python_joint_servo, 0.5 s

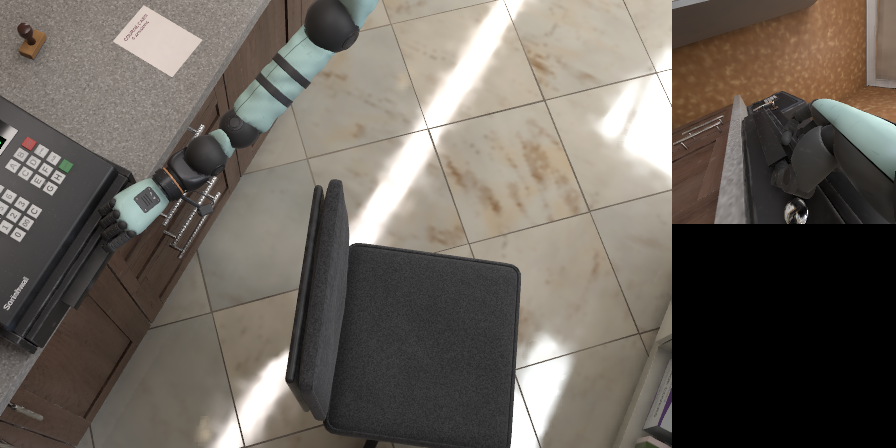R joints -2 34 42 5 10 -27, 777 0 980, 75 -32 -58, 66 34 67, 6, tips 17 30 108, 22 57 106, 5 45 63, -12 43 55, -28 41 51. Torso joints 391. Base. Camera 838 599 2450, -25 -22 -94, -74 67 4
arm.servo_j([-0.034, 0.597, 0.734, 0.081, 0.175, -0.467])
arm.gripper.move(0.006)
arm.move_thumb(0.017, 0.030, 0.108)
arm.move_index(0.022, 0.057, 0.106)
arm.move_middle(0.005, 0.045, 0.063)
arm.move_ring(-0.012, 0.043, 0.055)
arm.move_little(-0.028, 0.041, 0.051)
torso.move(0.391)
base.move(0.000, 0.000, 0.000)

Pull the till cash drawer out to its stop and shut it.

arm.servo_j([-0.036, 0.596, 0.739, 0.089, 0.158, -0.479])
arm.gripper.move(0.007)
arm.move_thumb(0.017, 0.029, 0.108)
arm.move_index(0.022, 0.057, 0.107)
